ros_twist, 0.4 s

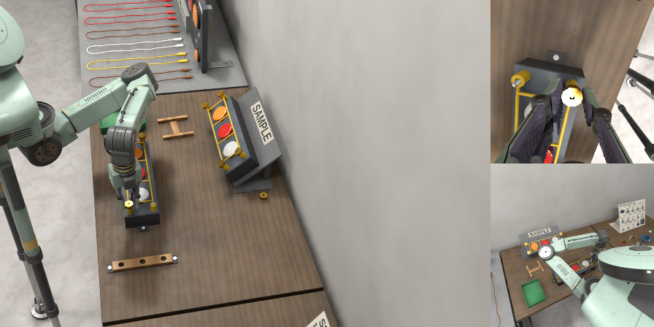R 380 -284 104, 0 0 -100, -99 15 0, 24. Base. Camera -50 -1414 1423, 43 58 -70, 83 -55 6

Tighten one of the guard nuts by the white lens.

twist: {linear: {x: 0.000, y: 0.000, z: 0.000}, angular: {x: 0.00, y: 0.00, z: -2.24}}
gripper: {position: 0.016}
cmd_vel: {linear: {x: 0.000, y: 0.000}, angular: {z: 0.000}}
